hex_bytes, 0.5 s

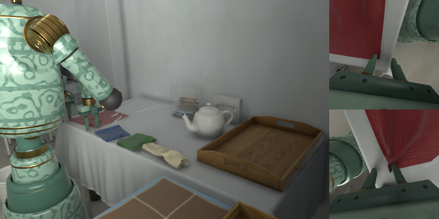R -388 481 1241, -1 100 1, 69 0 72, 42. L -571 477 1375, 1 100 1, -69 1 -73, 39. Base. Camera 495, -1 31 95, 100 5 0

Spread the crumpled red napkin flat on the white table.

7FE8017087F9800802A477FF7FF748800800800A54800800800
